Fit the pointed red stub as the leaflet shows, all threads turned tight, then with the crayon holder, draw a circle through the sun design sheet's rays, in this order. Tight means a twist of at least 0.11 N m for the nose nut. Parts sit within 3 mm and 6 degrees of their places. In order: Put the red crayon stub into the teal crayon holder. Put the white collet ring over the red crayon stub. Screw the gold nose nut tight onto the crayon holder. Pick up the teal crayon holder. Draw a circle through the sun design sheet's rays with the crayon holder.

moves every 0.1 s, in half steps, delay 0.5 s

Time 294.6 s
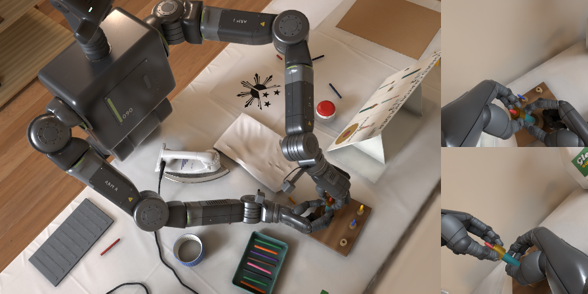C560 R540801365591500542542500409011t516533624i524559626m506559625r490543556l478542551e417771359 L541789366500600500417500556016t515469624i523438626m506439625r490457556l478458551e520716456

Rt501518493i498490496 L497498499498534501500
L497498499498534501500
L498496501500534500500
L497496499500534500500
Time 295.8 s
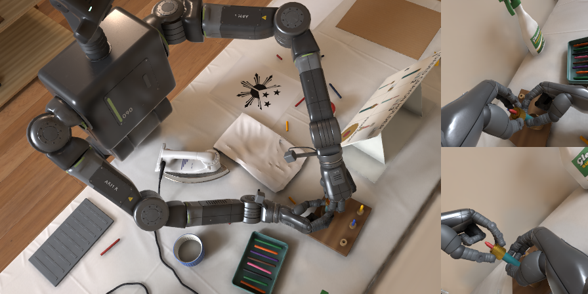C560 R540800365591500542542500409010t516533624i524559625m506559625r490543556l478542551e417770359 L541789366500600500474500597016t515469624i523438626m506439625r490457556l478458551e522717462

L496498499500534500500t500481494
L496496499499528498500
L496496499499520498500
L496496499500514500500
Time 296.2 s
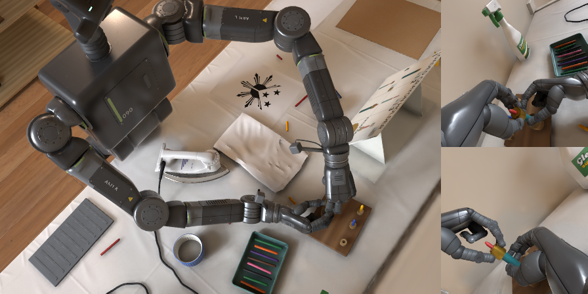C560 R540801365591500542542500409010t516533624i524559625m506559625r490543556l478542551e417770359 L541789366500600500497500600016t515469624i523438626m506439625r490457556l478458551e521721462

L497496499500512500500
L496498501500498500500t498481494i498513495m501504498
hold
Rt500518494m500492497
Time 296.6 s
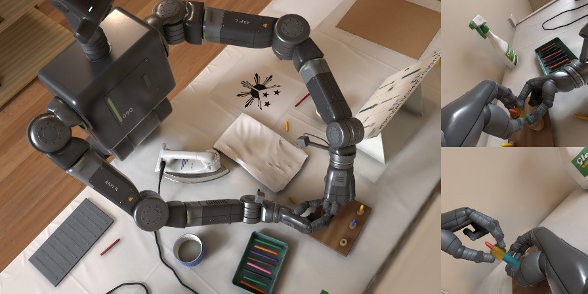C560 R540801365591500542542500409010t516533624i524559625m506558625r490543556l478542551e417770359 L541789366500600500519500598015t516469624i523438626m506440625r490457556l478458551e520725459

L497496499
hold
Rt501524490i498488495m499490495
Rt502531486i497485494m499486493
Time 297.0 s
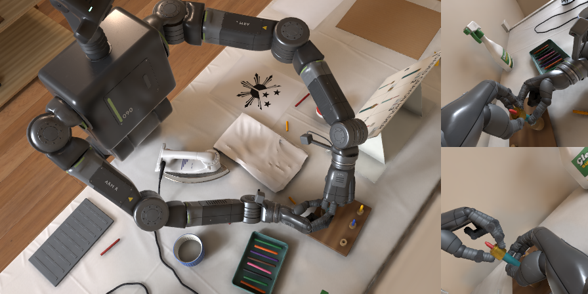C560 R540800365591500542542500409010t516533624i524559625m506558625r490543556l478542551e417770359 L541789366500600500525500597015t516469624i523438626m506440625r490457556l478458551e520726458

hold
Rt502531486i497484494
hold
hold
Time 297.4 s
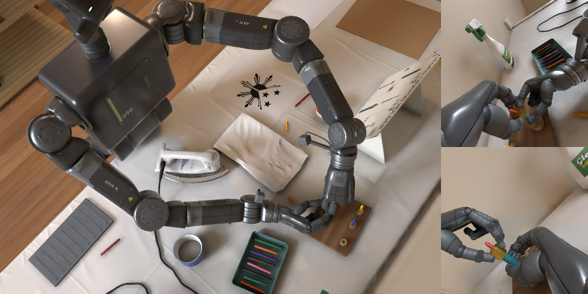C560 R540801365591500542542500409010t516533624i524558625m506558625r490543556l478542551e417770359 L540789366500600500523500597016t515469624i523438625m507440625r490457556l478458551e520726459

L498496501499506498500
L498496501499510498500t500476491i498514494m499506497
L497496499500514500500t501474491i498515494m499507497
L496496499500514500500
L496496499500514500500
L496496499500514500500
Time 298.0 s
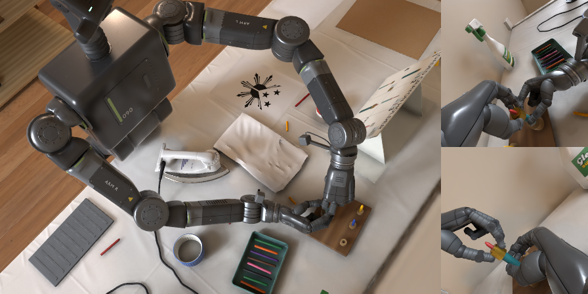C560 R540800365591500542542500409009t515534624i523558625m506558625r490543556l478542551e417770359 L540789366500600500523500597015t515469624i523438625m507440625r490457556l478458551e520726459

L497496499500514500500
L497496499500514500500
L497496499500514500500
L496496499500514500500
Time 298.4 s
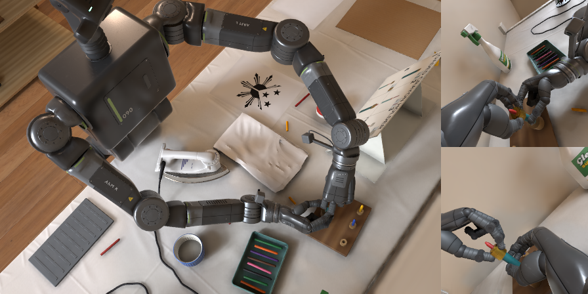C560 R540800365591500542542500409009t515534624i523558625m506558625r490543556l478542551e417770359 L540789366500600500532500595014t515468624i524439625m506439625r490457556l478458551e519727457

L496496499500516500500
L496496499500516500500t498476491i497516494m501508496
L496496499500514500500
L496496499500514500500
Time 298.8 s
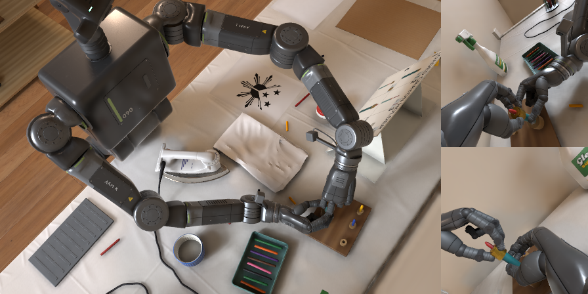C560 R540800365591500542542500409009t515534624i523558625m506558625r490543556l478542551e417770359 L541789366500600500541500591014t516468624i525438625m505439625r490457556l478458551e519728455

L496496499500514500500
L497496499500514500500
hold
hold
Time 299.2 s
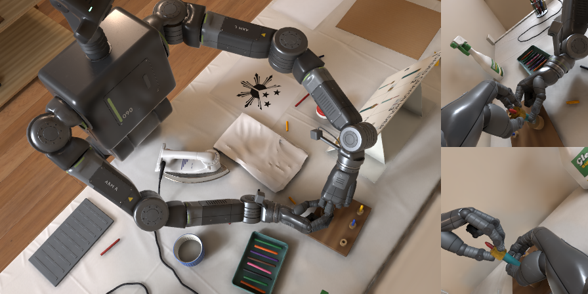C560 R540800365591500542542500409009t515533624i523558625m506558624r490543556l478542551e417770359 L541789366500600500550500587014t516468624i525439625m506439625r490457556l478458551e518728451

hold
L498496501499506498500
L498496501499512498500
L496496501500514500500
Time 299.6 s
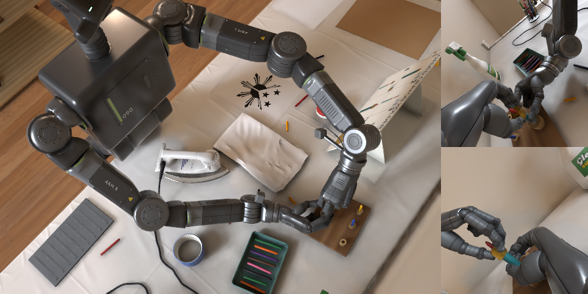C560 R540800365591500542542500409009t515534624i523557625m506558624r490543556l478542551e417770359 L540789366499600500557501582014t516467624i525439625m506439625r490457556l478458551e517729448

L496496501500514500500
L496496501500514500500
L499496503500514500500
Rt502524489i498483492m499488494 L503496503501514497500t502478492i495517494m499511496
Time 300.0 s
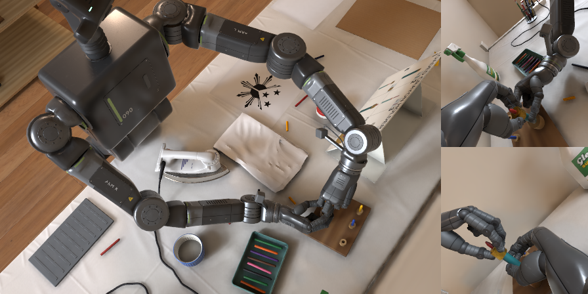C560 R540800365591500542542500409009t515534624i523557625m506558624r490543556l478542551e417770359 L541789366500600499559500580014t516467624i525439625m506439625r490457556l478458551e516729447

Rt502520490i497482492m499490495 L504498505501512497500
L504498505501512497500
L504498505502512499500t503480492i496519492m500513494
Rt504520491i501480491m500492497
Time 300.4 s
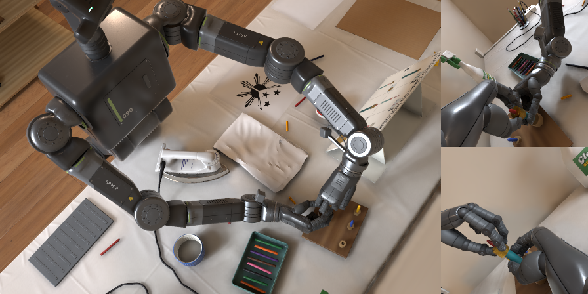C560 R540800366590500543543500410000t515542621i522556625m506554623r490543556l478542551e417770359 L540789365499600499567501574014t513466624i526438625m507437625r490457556l478458551e515729443

hold
hold
Rt502521490i498483493
hold
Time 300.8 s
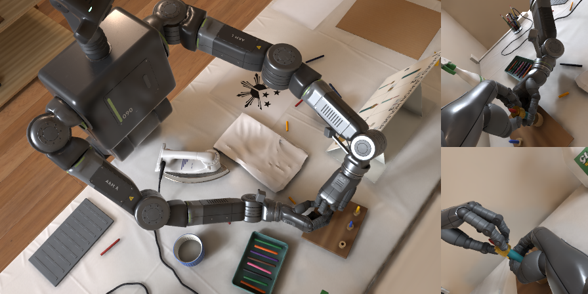C560 R541800366590500543543500410000t513544621i517555624m505551623r490543556l478542551e418770359 L540789365499600499574502568014t513465624i525436626m505436626r490457556l478458551e513729438

R497496499500500500500
hold
R496496499
Lt503479492m500511495
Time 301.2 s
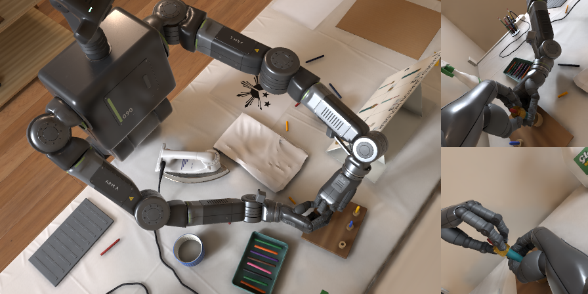C560 R541801366590501543543500410000t515543621i523553624m504550623r490543556l478542551e418770359 L540789365498600499575502566014t514465624i525437625m506437625r490457556l478458551e511728435

R498496501500500500500
hold
R496496499
hold
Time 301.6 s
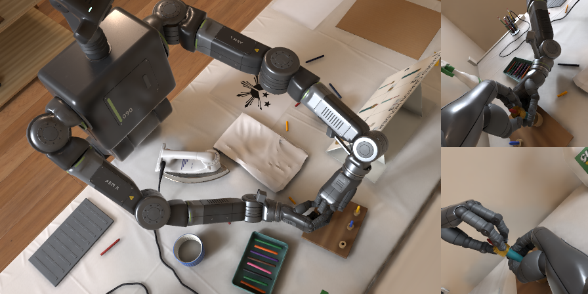C560 R541800366590501543543500410000t515543621i523554625m504550623r490543556l478542551e418770359 L540789365499600499575502566014t514466624i525437625m506437625r490457556l478458551e511728435

hold
Rt500511496i498491497m500497499 Lt504481493i495518494m500510496
Rt499500500i500499500m500499500
Rt500499500i500501500m500501500 Lt504482494i496517494
Rt500499499i500501499m500502499
Rt500499499i500501499m500502499 Lt503483494i497517494m500509496
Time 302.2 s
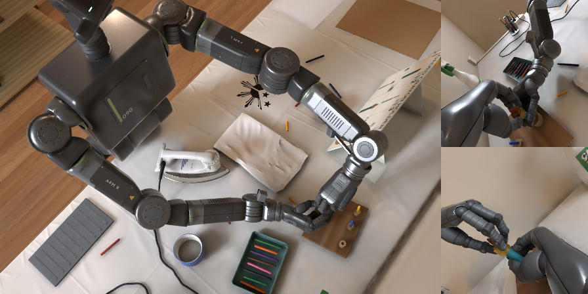C560 R541801367590501543543501410000t515544621i523553625m504550623r490543556l478542551e418770360 L540789365499600499575501566014t514466624i525438625m506437625r490457556l478458551e511728435

Rt500498500i500502500m500503500 Lm500508497
Rt500489502i500509500m500512501r500499504l500499503 Lt502483494
Rt500481502i501514500m501518501
Rt500485502i500512500m501519501r500498507l501498506 Lt502486496i497514495m501506498
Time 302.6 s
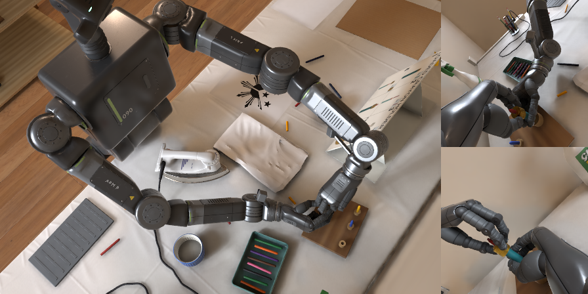C560 R541801367590501543543501410000t515542622i523556625m504550624r490543556l478542551e418770360 L540789365499600499575501566014t515466624i524437626m506438625r490457556l478458551e511728435

Rt500493501i500505500m502508501r500500504l500499503 Lt502488497i497512496m501504498
Rm501500501r500501503l501498503
Rr500500502l501499503
Lt501493498i499505498m500502499
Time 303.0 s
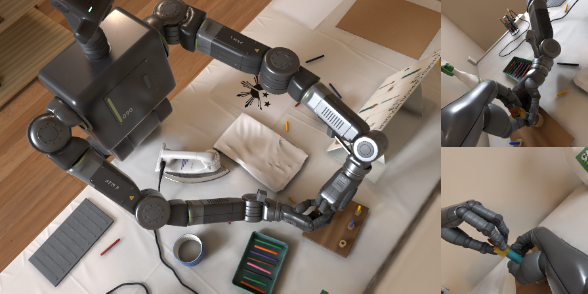C560 R541801367590501543543501410005t515538622i524559625m504556624r490543557l478542551e418770359 L540789365499600499575501566014t515467624i524438626m506438625r490457556l478458551e511728435

Lt500499500i501500500m500501500
Rr500499501l500500501 Lt500501500i500499500m500499500
Lt500502500i500498500m500498500
Rr500499501 Lt500502500i499498500m500498500
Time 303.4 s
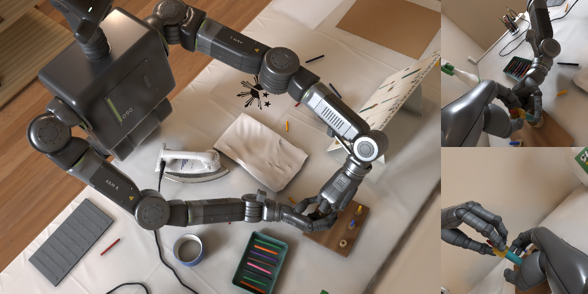C560 R541800366590501543543501410032t515524624i524570625m506572625r490542563l478540556e418770359 L541789365499600500575501566016t514469625i524438625m506438625r490457556l478458551e511728435

Rr500500501 Lt500502500i500498500m500497500
Rr500500501 Lt501508500i500492500m500491500r500501502l500500502
Lm500492500r500502506l500501503
Lt501505499i500495499m500496500r500501505l501503504
Ll501502505
Li499501500r500500502l500500503
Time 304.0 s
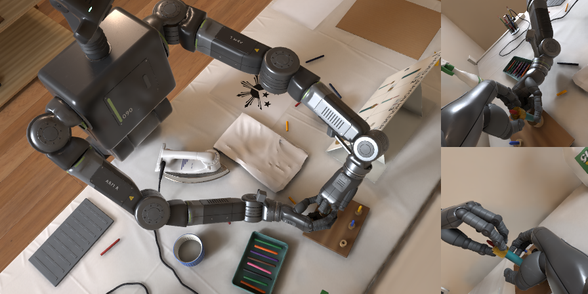C560 R541800366590501543543501410030t515524624i524570625m506570626r490540565l479539559e418770359 L541789366499600500575501566021t514471625i524435626m506436625r490457556l478458551e511728435

Lr500500502l500500503
Lr500500502
Lr500500502
Lr500500502l501500502
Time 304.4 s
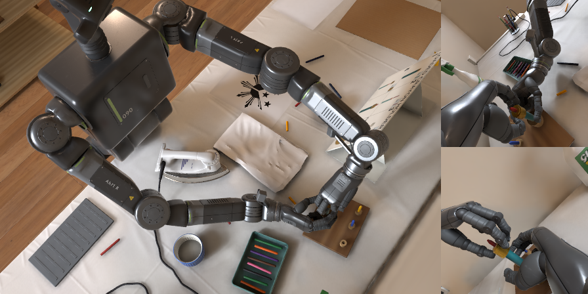C560 R541800366590501543543501410030t515524624i524570625m506570626r490540566l479539559e418770359 L541789366499600500575501566035t515478624i524428625m506428625r490459561l479461555e511728435

hold
Lr500501501
Lr500501501
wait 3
L494498502
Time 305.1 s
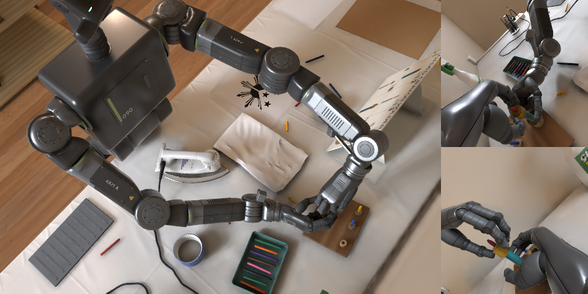C560 R541800366590501543543501410030t515524624i524570625m506570626r490540566l479539559e418770359 L541789366499600500575501566034t515478624i523429625m506429625r490460566l479461560e511728435

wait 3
R488498491499502498500t500502501i500499501m500498500 L491496499499500498500t500499500i500501500m500501500
R477498485499504496500t500502500i500500501m500498499 L488498496501496497500t500497500i500502500l500500499
R474498482t501509498i500497499m500495498r500500498l500501499 L490498497501474497500t500499500i500501500
R481496488t500503500i500498500m500499500r500499500l500501500 L493498498502450499500t500497500i500502500m500501500
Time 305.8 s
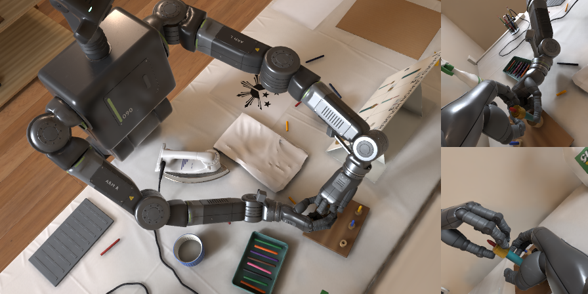C560 R541800366590501543543501410030t515524624i524570625m506570626r490540566l479539559e418770359 L540789366499600500575501566034t515478624i523429625m506429625r490460566l479461560e511728435

R490496495501500497500t500499501r500500501l500500501 L499496503500426500500t500501500i500499500m500500501
R494498500t499498501m500500501r500500501 L498496501498412501500e535484596
Rt500504500i500495500m500496500 L498496501497412499500
Ri500494500m500495500 L496496499497422499500e518458549
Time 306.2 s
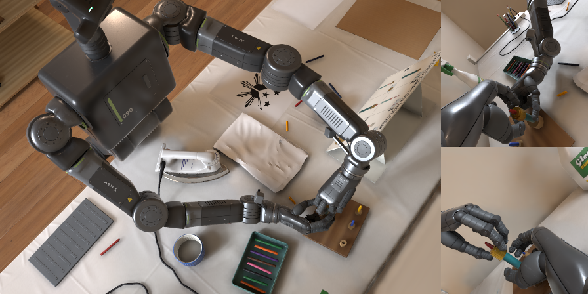C560 R539801364591500542542499409028t515526624i524569626m506568625r490540566l479539559e416771358 L539789365500600500573500568031t515476624i523430625m506430625r490460566l479461560e512729437

Rt500505500i500494500m500495500 L496496499500428500500m500500499
Rt500504500i500494500m500495500 L497496499500432500500
Rt500504500i500494500m500495500 L498498501500432500500e504478505
Rt499500500i500494500m500495500 L498498501498432501500e501504504
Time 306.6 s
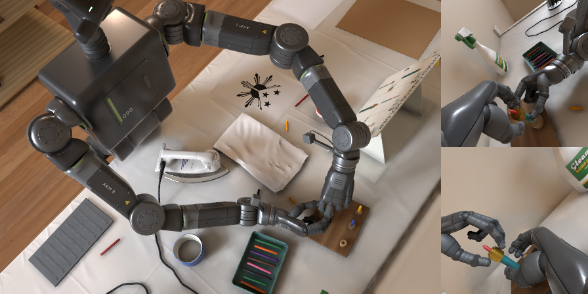C560 R537800363591499541541499409024t515528625i524567626m506567625r490540566l478539560e414772357 L540789365500600501530499595032t515476624i523430625m506430626r490460566l479461559e519728455

Ri500498500m500495500 L497498499498436501500e498526501
Rm500495500 L499496498497458499500
Rt500502499i500498499m500500499 L497496499499482498500
Rt501510497i499494498m500497498r500500499l501500499
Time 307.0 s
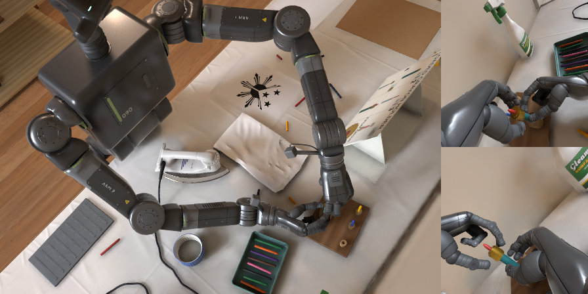C560 R537800363591499541541499409012t515533625i524560626m506560625r490540566l478539560e414771357 L539789365501600501481499598032t515477624i523429625m506430625r490460566l479461559e521720462

Rr500500498l501500498
Rr500500497l501500497 L498498501
Rt500504499
Rr500501498l500501498
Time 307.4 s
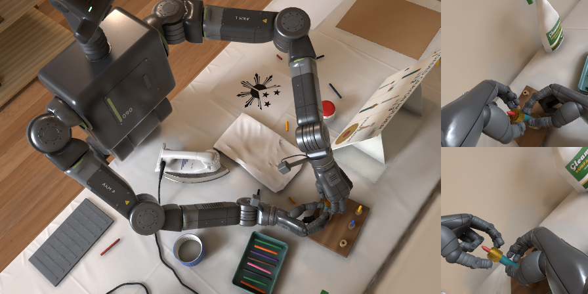C560 R537800363591499541541499409009t515532625i524557626m506555626r490540566l478539560e414772356 L539789365500600500448500585032t515477624i523429625m506430625r490460566l479461559e521722462

hold
Rr500501499
hold
hold
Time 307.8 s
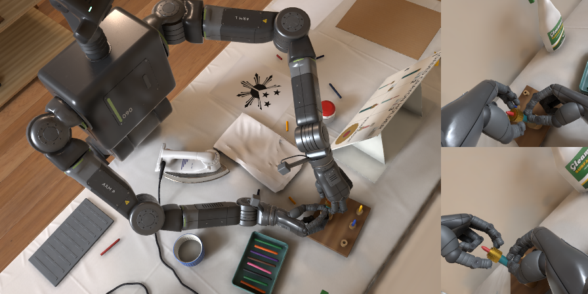C560 R537800363591499541541499409000t516540622i523552624m506554624r490540564l479539558e414772356 L539789365500600500447500585032t515477624i523429625m506430625r490460566l479461559e521722462

hold
hold
hold
hold
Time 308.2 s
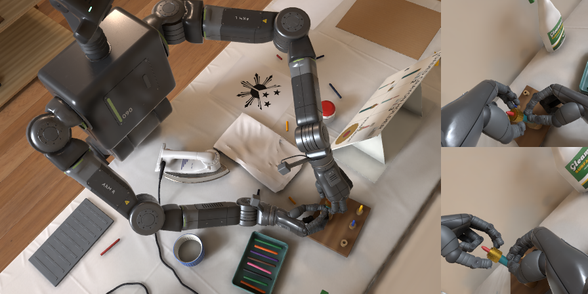C560 R537800363591499541541499409000t516540623i523552624m506554624r490541562l479540556e414772356 L539789365500600500447500585032t515477624i523429625m506430625r490460566l479461559e521722462

hold
hold
Rt500499500i500502500m500502500
Rt500493501i501509501m500508501r500500502l500500501
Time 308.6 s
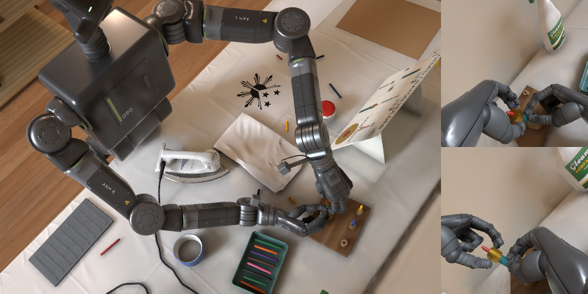C560 R537800363591499541541499409000t516540623i523552624m506554624r490541562l479540556e414772356 L539789365500600500447500585032t515477624i523429625m506430625r490460566l479461559e521722462

Rt499487502i501512501m500512501l500500502
Rt499487502i500513501m500511501
Rr500500502l500500502
Rt500497500
Rl500499501
Rr500499501
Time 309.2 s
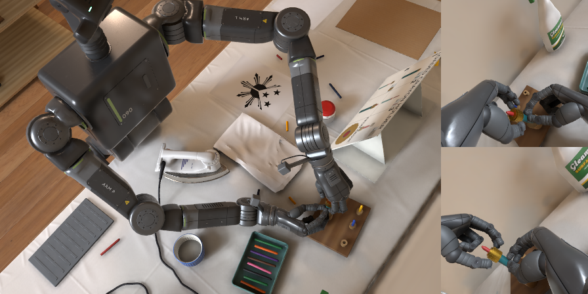C560 R537800363591499541541499409001t516539623i523554624m506556624r490541562l479540556e414772357 L539789365500600500447500585032t515477624i523429625m506430625r490460566l479461559e521722462

R503496501
R508496504499500503500
R511496507
R509498507501498502500e517488505
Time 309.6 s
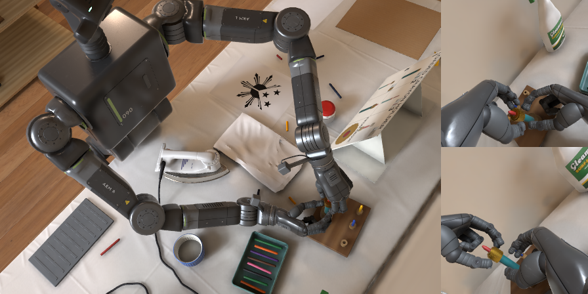C560 R537800363591499541541499409025t515526625i523567625m506567625r490541565l478540559e414772357 L539789365500600500447500585032t515477624i523429625m506430625r490460566l479461559e521722462

R506498506e515488501
hold
hold
hold
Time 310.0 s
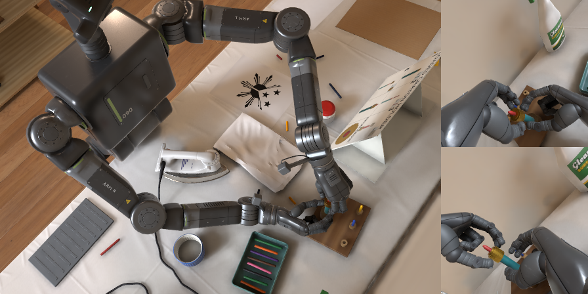C560 R538800364591500541541499409025t515527624i523567625m506567625r490540566l478539559e415771357 L539789365500600500447500585032t515477624i523429625m506430625r490460566l479461559e521722462

hold
hold
hold
R497498499
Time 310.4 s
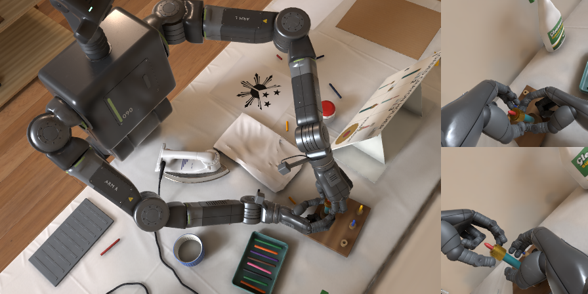C560 R540800365591500542542500409025t515527624i523567625m506567625r490540566l478539559e417770358 L539789365500600500447500585032t515477624i523429625m506430625r490460566l479461559e521722462

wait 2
R493496498
R489496498t500502500i500497500m500497500
Rt500505500i500495500m500495500
Ri500495500m500495500
Rt500504500i500495500m500494500
Rt500504500i500495500m500495500
Rt500504500i500495500m500494500
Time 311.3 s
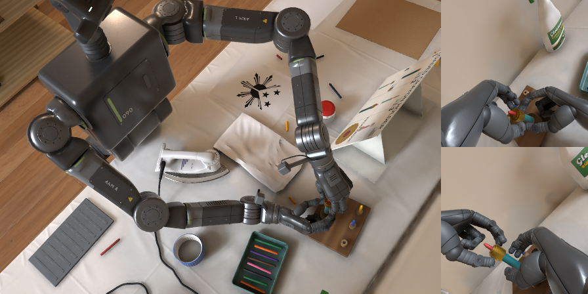C560 R539800365591500542542500409025t515527624i523567625m506567625r490540566l478539559e417770357 L539789365500600500447500585032t515477624i523429625m506430625r490460566l479461559e521722462

Rt500499500i500494500m500499500
Rt501507498i500497499m500496498r500500499
Rt502516495i499494497m500493496r500500497l501501498
Rt502523492i498493496m500491495
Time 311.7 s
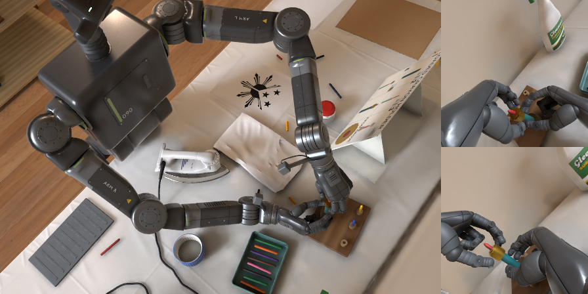C560 R539800364591500542542500409015t515531624i523562626m506562626r490540566l478539559e416770357 L539789365500600500447500585032t515477624i523429625m506430625r490460566l479461559e521722462

Rt502521493i498492497r500500497l501501497
Ri498490497m499490496r500500497
Rr500500497l500500498
Ri499490496r500500497l500500498
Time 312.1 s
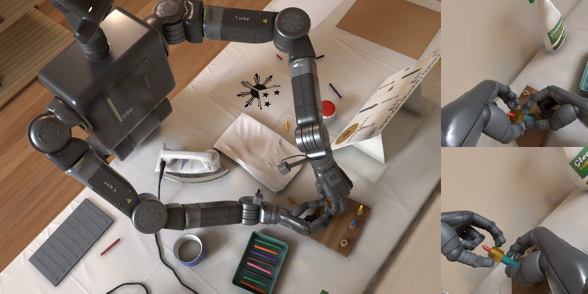C560 R539800364591500542542500409013t515530625i524558626m506559626r490540566l478539559e416770357 L539789365500600500447500585032t515477624i523429625m506430625r490460566l479461559e521722462

hold
Rr500500497l500501498
L500498500i500501500
L502498499t500494499i500504499m500503499r500500499
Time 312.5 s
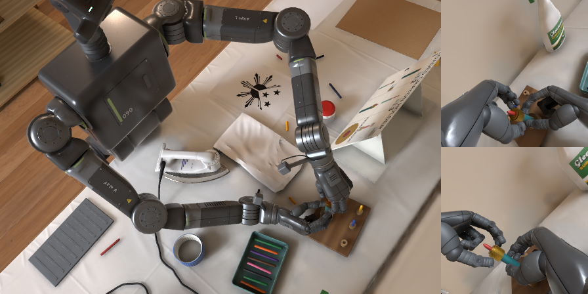C560 R539801364591500542542500409010t515533624i523558625m507558625r490540562l479540556e416770357 L539789365500600500447500585032t515477624i523429625m506430625r490460566l479461559e521722462

Rt502520493i498491497r499501499l500501498 L503498501t500499500i500502500m500502500r500500501
Lt500497500i500504500m500504500r500500501
Lt500498501i500503501m500503501l500500501
Rr500501499l500500499 Li500505500m500504501
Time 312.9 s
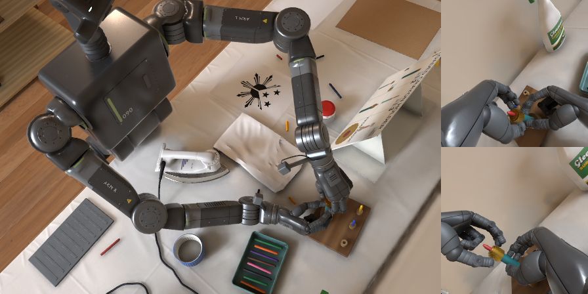C560 R539801364591500542542500409010t515533624i524558625m506558625r491540559l479540554e416770357 L539789365500600500447500585032t515477624i523429625m506430625r490460566l479461559e521722462

Lt500497500i500505500m500504500r500500499
Lt500496500i500506500m500505500
Rr500502499 Lt500495500i500505500m500506500
Lt500501500i500506500m500501500
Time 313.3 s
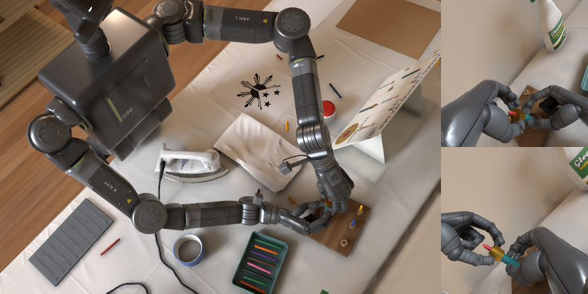C560 R539801364591500542542500409010t515533624i524558625m506558626r490541557l478542552e416770357 L540789365500600500447500585027t515474624i523432625m506432625r490460566l479461559e521722462

Lt500494498i500504498m500503498l500500499
Lt501483495i499507497m499507496r500500498l500500497
Lt502476492i498509496m499510495r500500497l501500497
Lt502481495i498507498m500508497r500500497
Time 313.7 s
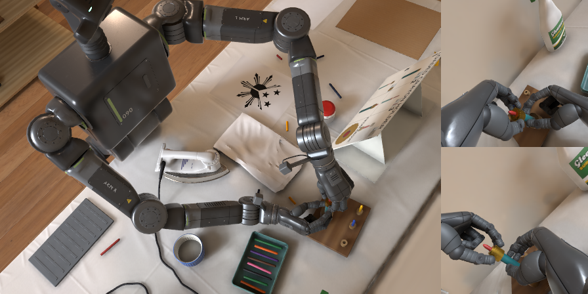C560 R539801364591500542542500409010t515533624i524558625m506558626r490541556l478542551e416770357 L540789365500600500447500585019t515471624i523438626m506437625r490460566l479461560e521722463

Lt502482494m500509496r500500497l501499497
Li499508497r500500497
Lr500500497
Lr500500497l500500498
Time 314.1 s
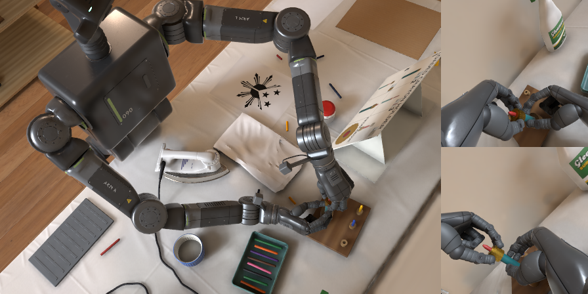C560 R539800364591500542542500409010t515533624i524558625m506558626r490543556l478542551e416770357 L540789365500600500447500585016t515471624i524441625m506438625r490460565l478461559e521722463

L497496499498498501500
Lr500499497l500500498
L497496499500500500500
hold
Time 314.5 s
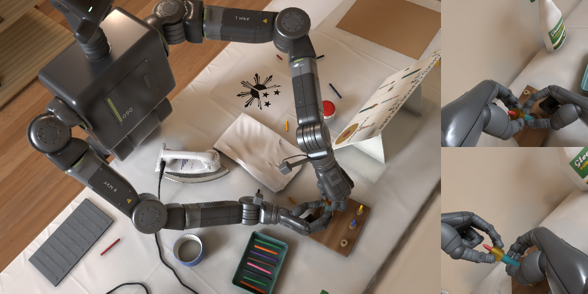C560 R539800364591500542542500409010t515533624i524558625m506558626r490543556l478542551e416770357 L540789365500600500448500585015t515469624i523441625m506438625r490460561l479460555e521722463

Lr499499499l500499499
hold
hold
Lr500498499l500499499
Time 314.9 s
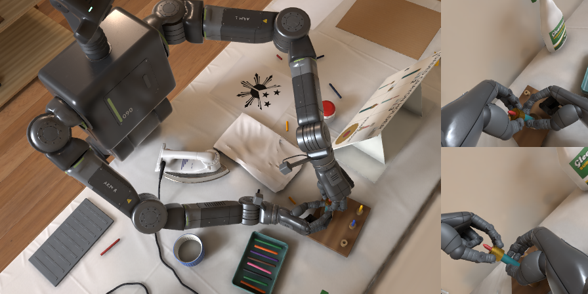C560 R539800364591500542542500409010t515533624i524558625m506558626r490543556l478542551e416770357 L540789365500600500447500585015t515469624i524442625m506438625r490460558l479460553e521722463

hold
hold
Rt504529488i497486494m499486493
Rt504532485i497484493m499484492
Rt504533485i497483493
Rm498483491
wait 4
